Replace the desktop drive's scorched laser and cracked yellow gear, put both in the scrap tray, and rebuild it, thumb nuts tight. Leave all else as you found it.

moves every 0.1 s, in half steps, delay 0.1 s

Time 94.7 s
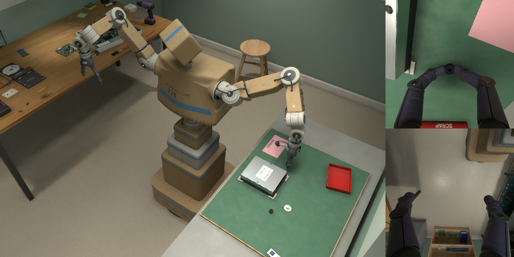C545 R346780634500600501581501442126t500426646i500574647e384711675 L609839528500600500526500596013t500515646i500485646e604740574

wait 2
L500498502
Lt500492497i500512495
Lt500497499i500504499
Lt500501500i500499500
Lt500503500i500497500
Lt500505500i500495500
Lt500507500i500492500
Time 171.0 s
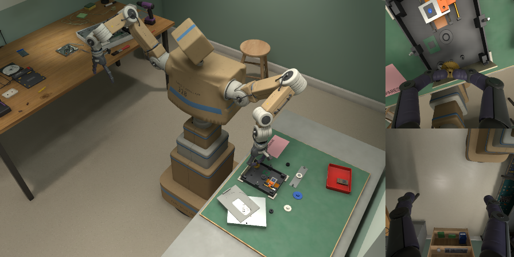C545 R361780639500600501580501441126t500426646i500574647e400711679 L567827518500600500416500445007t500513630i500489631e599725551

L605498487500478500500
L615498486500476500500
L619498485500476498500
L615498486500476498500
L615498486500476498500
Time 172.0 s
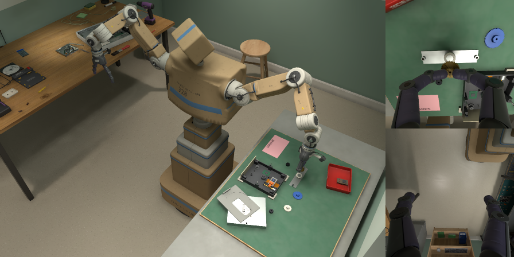C545 R361780639500600501581501441126t500426646i500574647e400711679 L622826510499600500443499418007t500513630i500489631e608730558

L615498486499476496500t500499500i500503498
L615500486500476498500
L605510485500478498500
L589520488500482498500
L558530494500488498500
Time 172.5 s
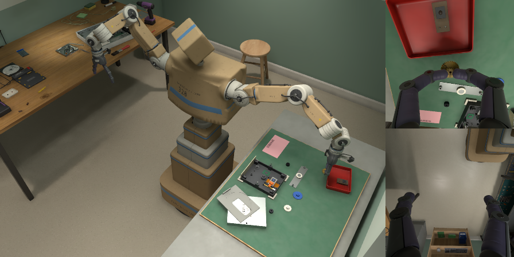C545 R361780639500600501580501441126t500426646i500574647e400711679 L649826506499600500460500408007t500513630i500489630e608743545

L530534499
L508524501
hold
hold
L500496502500498498500
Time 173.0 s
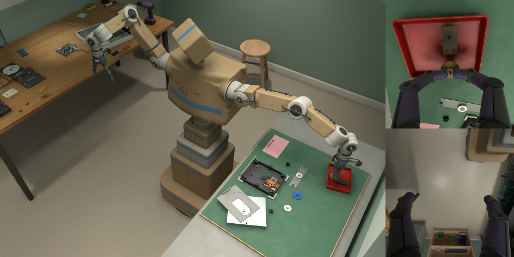C545 R361780639500600501580501441126t500426646i500574647e400711679 L659833504499600500466500406007t500513630i500489630e610754541

hold
hold
L496516503
L493534505500502500500
L493536505
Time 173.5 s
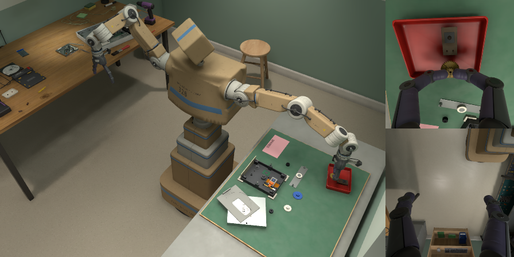C545 R361780639500600501581501441126t500426646i500574647e400711679 L659834504500600500467500406007t500513630i500489630e610755541

L498522502
L500510502
hold
hold
Li500502499
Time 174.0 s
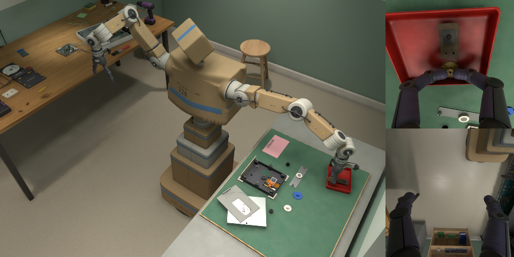C545 R361780639500600501580501441126t500426646i500574647e400711679 L658840504500600500466500406007t500513630i500489630e610757541

Lt500499500i500501500
Lt500501500i500499500
Lt500504500i500497500
Lt500506500i500494500
Lt500504500
Li500496500
hold
L498492502
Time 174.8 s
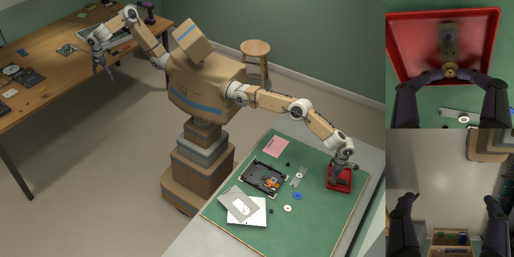C545 R361780639500600501581501441126t500426646i500574647e400711679 L658840504500600501466500406018t500518630i500484630e611758541

L498470502
L499448504
L498438502
L492448499500502500500
L473468485500508500500
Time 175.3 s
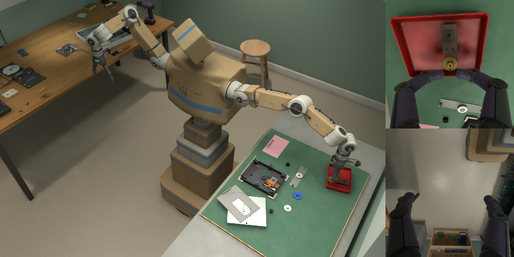C545 R361780639500600501580501441126t500426646i500574647e400711679 L658832504500600500466500406019t500518630i500483630e609752541

L450486470500516502500
L429496454500522502500
L413496442498528500500
L404496438498530500500
L404496438498530500500
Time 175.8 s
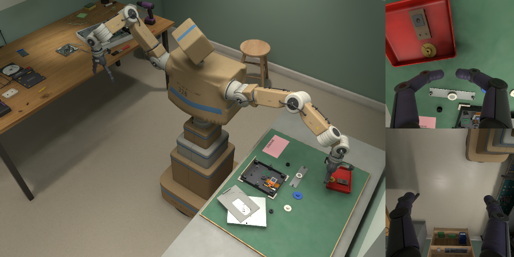C545 R361780639500600501580501441126t500426646i500574647e400711679 L644829495500600501453501412019t500518630i500483630e604744539

L403496436500530502500
L401496436500530502500
L406496438498530502500
L406494438498530500500
L406494438498530500500
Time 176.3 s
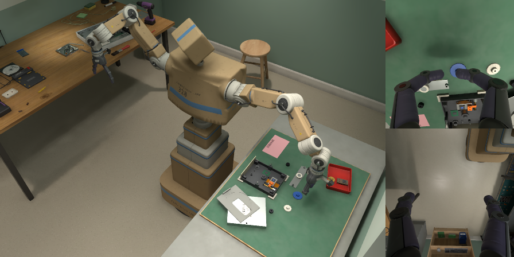C545 R361780638500600501581501441126t500426646i500574647e400711679 L620829478500600501431501428019t500518630i500483630e593740530

L410500441498528502500
L425520452498524502500
L447538467498518502500
L473536485
L491522495
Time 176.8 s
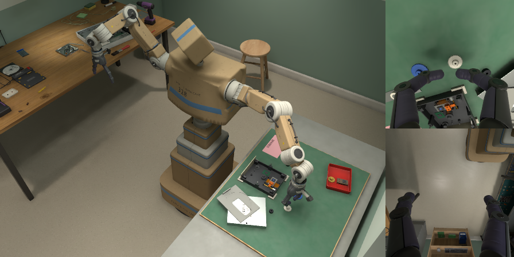C545 R361780639500600501581501441126t500426646i500574647e400711679 L599833465500600501416501445019t500518630i500483630e580744521

L500508502498500500500
hold
hold
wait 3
L501494504
hold
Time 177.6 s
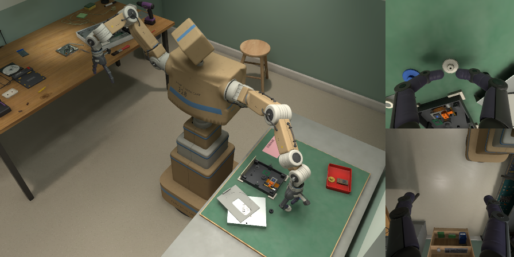C545 R361780639500600501580501441126t500426646i500574647e400711679 L598837464500600500416500446019t500518630i500483630e580746520

hold
L498496502
hold
L498496502500498500500
L499496504500484500500
L497498505500470500500
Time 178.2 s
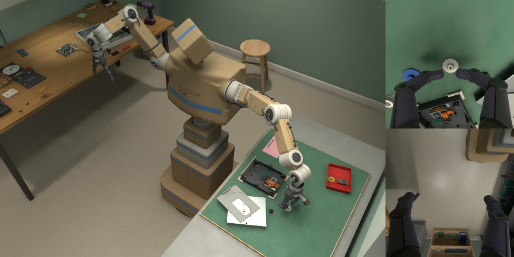C545 R361780639500600501580501441126t500426646i500574647e400711679 L597836464500600501416500445019t500518630i500483630e580746520

L495514505498474500500
L496530503500484500500
L499532504
L500522502500498500500
hold
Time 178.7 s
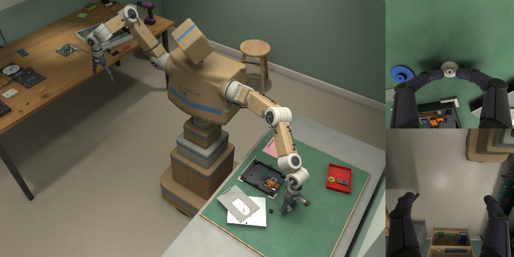C545 R361780639500600501581501441126t500426646i500574647e400711679 L597842464500600501426501432019t500518630i500483630e581749519

hold
hold
hold
L499498504
hold
L500500502
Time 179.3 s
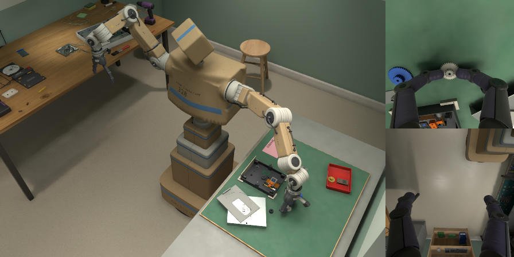C545 R361780639500600501580501441126t500426646i500574647e400711679 L597843464500600500426500432019t500518630i500483630e581750519

L500500502
L501496504
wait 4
Lt500499500
Lt500494500i500504500
hold
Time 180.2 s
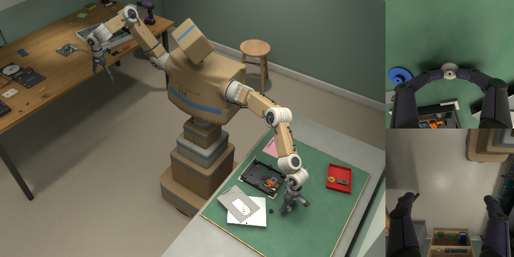C545 R361780639500600501580501441126t500426646i500574647e400711679 L597843464500600500426500432018t500518630i500483630e581750519

Li500505500
Lt500502500i500505500
Lt500501499i500502499
hold
L498498502t500497499i500501499
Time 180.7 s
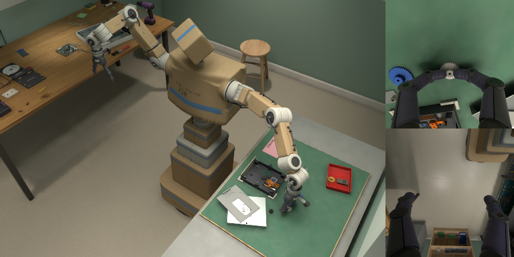C545 R361780639500600501581501441126t500426646i500574647e400711679 L597843464500600500426500432011t500514630i500487631e581750519

L500498502
L500498502
L501500504t500499500
hold
L501498504
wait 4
L501488504
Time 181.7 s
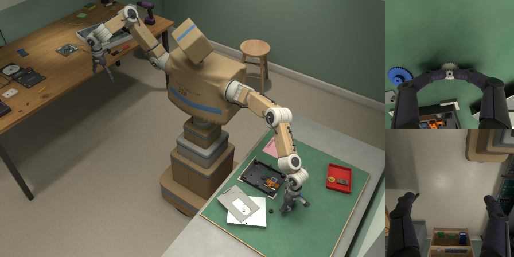C545 R361780639500600501580501441126t500426646i500574647e400711679 L597843464500600500426500432010t500513629i500487630e581750519

L501474504
L498448502i500502499
L497428505
L490428514500502500500
L481444532
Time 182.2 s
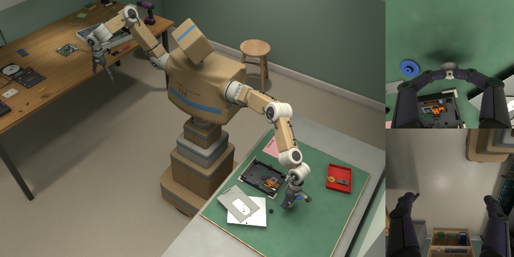C545 R361780639500600501580501441126t500426646i500574647e400711679 L597833465500600500426500432010t500514630i500487630e581745521

L466468559500506500500
L452486584500508500500
L443494600502510500500
L439496604502510500500
L441498602502508500500
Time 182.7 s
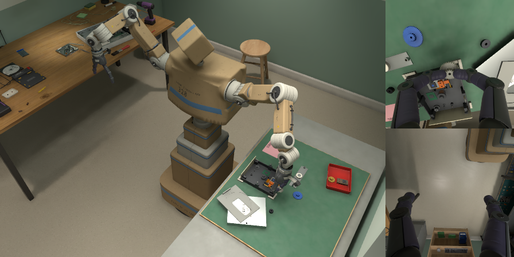C545 R361780639500600501580501441126t500426646i500574647e400711679 L586827483500600499422500437010t500514630i500487630e586729533

L441498602502508500500
L439498602502510502500e532486545
L441496600502510502500e531494539
L445498593502508502500e530502529
L452500584502508500500e524506520
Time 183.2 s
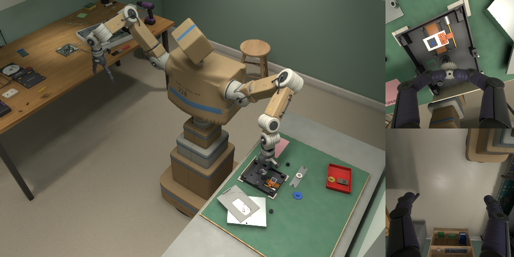C545 R361780639500600501580501441126t500426646i500574647e400711679 L571827508500600499417500444010t500514630i500487630e593723546

L465510557
L481522532
L492536514
L499542506
L500534502
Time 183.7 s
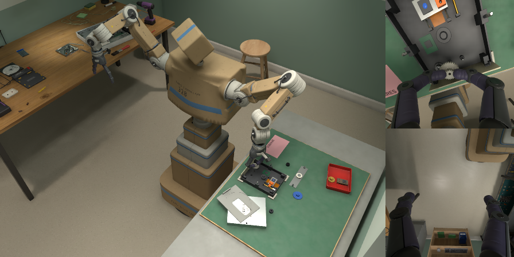C545 R361780639500600501580501441126t500426646i500574647e400711679 L565833518500600500416500446010t500514630i500487630e597726547

L502518502
L500504502
L500500502
hold
hold
hold
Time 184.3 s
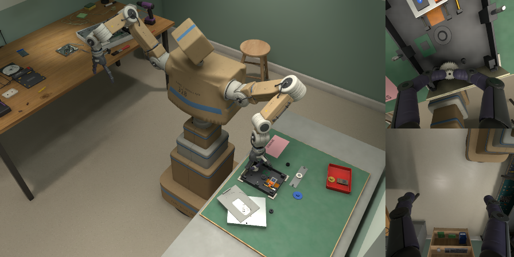C545 R361780639500600501580501441126t500426646i500574647e400711679 L565837518500600500416500446010t500514630i500487630e597729543

hold
hold
L502498500
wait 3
L500498502
L501500504
L501502504
L500506502
L500506502
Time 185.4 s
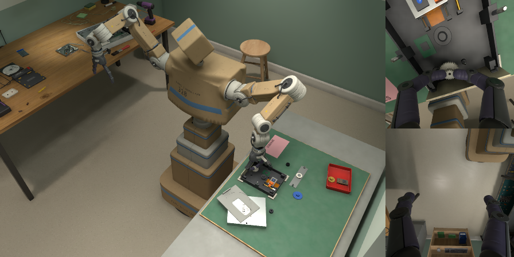C545 R361780639500600501581501441126t500426646i500574647e400711679 L565837518500600500416500446010t500514630i500487630e597730543

L500508502
L500508502
L500508502
L500506502
L500506502
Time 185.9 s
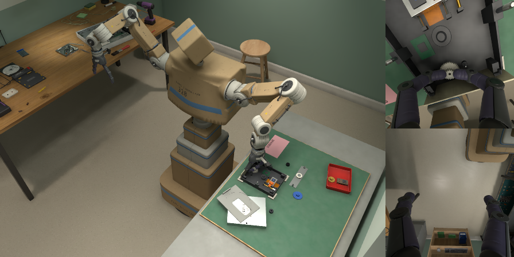C545 R361780639500600501580501441126t500426646i500574647e400711679 L565840518500600500416500446010t500514630i500487630e598731541

L500496502
hold
hold
hold
L502498502
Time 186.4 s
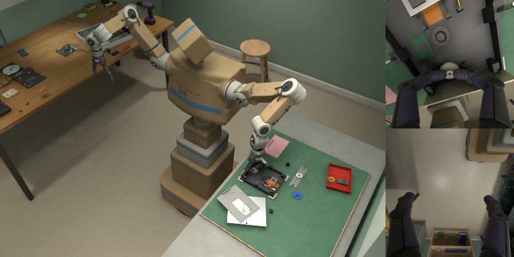C545 R361780639500600501581501441126t500426646i500574647e400711679 L565840518500600500416500446010t500514630i500487630e597732541

hold
Li500501500
Lt500499500
Lt500501500i500499500
Lt500504500i500497500
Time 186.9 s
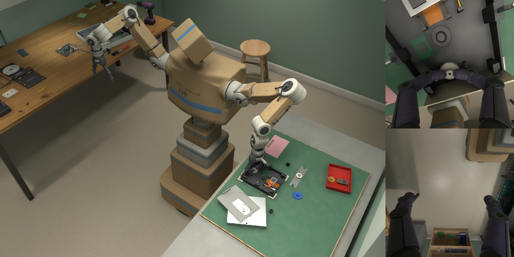C545 R361780639500600501580501441126t500426646i500574647e400711679 L565840518500600500416500446010t500514630i500487630e598732541

Lt500504500i500496500
hold
Li500497500
hold
L500494502
L500472502i500498501
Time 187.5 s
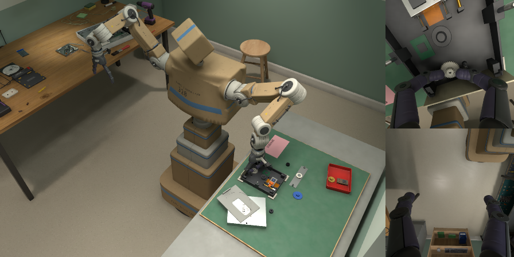C545 R361780639500600501581501441126t500426646i500574647e400711679 L565840518500600500416500446018t500518630i500483629e598732541

L500448502
L500440502i500500501
L502448502
L518468489500498500500
L538486473500494500500t500501500
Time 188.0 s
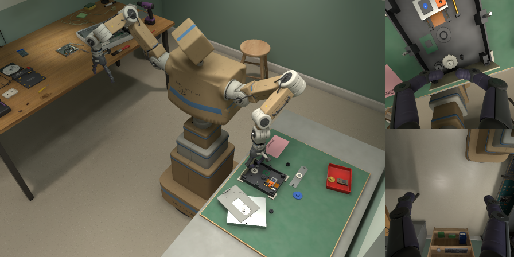C545 R361780639500600501580501441126t500426646i500574647e400711679 L565830518500600500416500446019t500518630i500482631e597725548

L565498454500490500500
L583498441500486500500
L594498433500484500500
L596498432500482500500
L595498430500482498500
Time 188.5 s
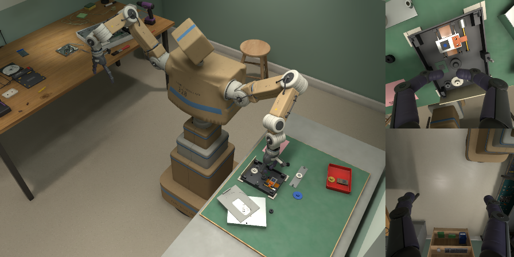C545 R361780639500600501580501441126t500426646i500574647e400711679 L581828506499600501421500438020t500519630i500482631e600727549

L594498433498484498500
L594498433498484498500
L590502433498484498500
L575518444500486498500
L558536459500490498500
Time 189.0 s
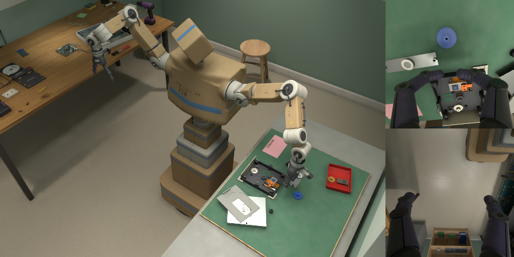C545 R361780639500600501580501441126t500426646i500574647e400711679 L605829488499600501431500427020t500519630i500482631e598734540

L533538478498494498500
L513526494
L500512500
hold
L498498502
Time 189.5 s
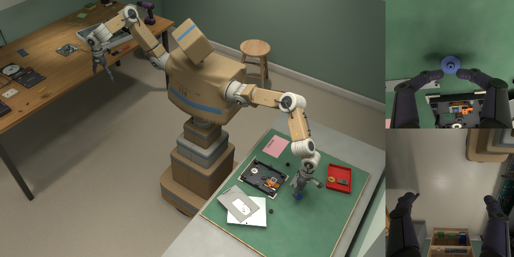C545 R361780639500600501581501441126t500426646i500574647e400711679 L613836482499600500435500424020t500519630i500482631e597742533

hold
L500496502500496498500
L498498502500484498500
L498504502500472500500
L498518502500474500500
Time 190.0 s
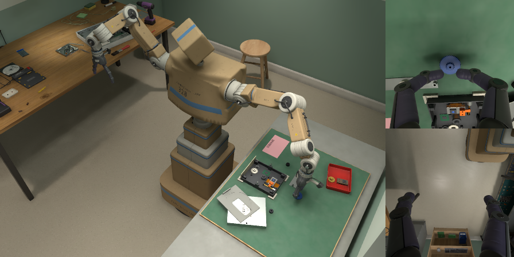C545 R361780639500600501581501441126t500426646i500574647e400711679 L612837482500600500441500420020t500519630i500482631e597742533

L498530502500484500500
L498528502
L500516502
hold
hold
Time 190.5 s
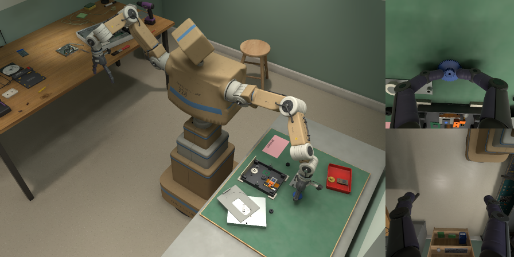C545 R361780639500600501581501441126t500426646i500574647e400711679 L612843482500600501449500414020t500519630i500482631e598747532

Li500499500
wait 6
Lt500495500i500505500
L499498504
Li500505500
L498500502t500497500i500505500
Lt500500499i500502499
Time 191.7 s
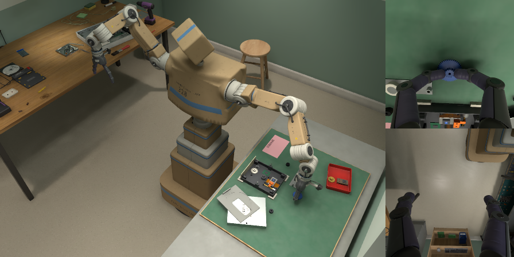C545 R361780639500600501580501441126t500426646i500574647e400711679 L612843482500600500449500414013t500515630i500485631e599747532

Lt500501499
L500498502
hold
L498498502
Lt500499500i500502500
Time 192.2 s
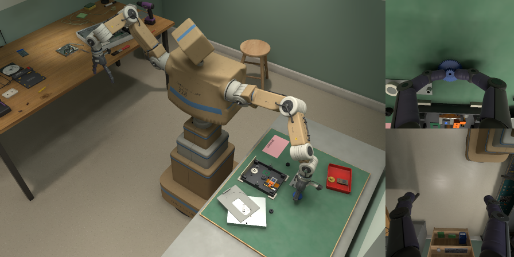C545 R361780639500600501580501441126t500426646i500574647e400711679 L612843482500600500449500414013t500516629i500486630e599747532

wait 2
L500488502t500499500
L500474502
L501448504t500498500i500502499
L497428507
L486428511500498500500
